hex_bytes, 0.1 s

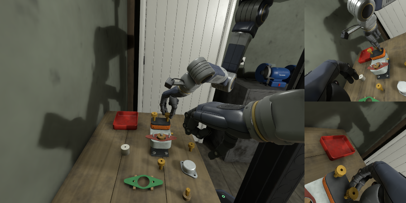R 86 294 566, -1 100 0, -54 -1 84, 21, tips 15 28 125, 24 64 126, 6 65 125, -10 40 66, -22 39 59. L 126 209 277, -17 95 27, 50 31 -80, 55, tips 15 -12 124, 24 -82 125, 6 -82 126, -10 -40 66, -21 -39 60. Base. Camera 430, 2 39 92, 100 -6 0

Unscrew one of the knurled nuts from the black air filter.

7FF8067FF80C7F85EDF028048427F48008008008007D97FA8008008008008008008008008008008008006CB800800800800800800800800800800800800800800800800800800
